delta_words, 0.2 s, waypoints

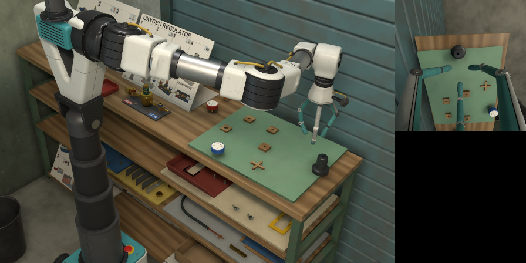R 396 977 1323, -1 100 0, -97 0 -26, 50, tips 0 -31 200, 27 15 200, -27 16 199. Base. Camera 1971, 0 59 81, 100 -1 0

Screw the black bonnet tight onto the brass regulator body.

R right 35 down 20 near 23 ccw 8 open 1t500500500i500500500m500500500 B500500500
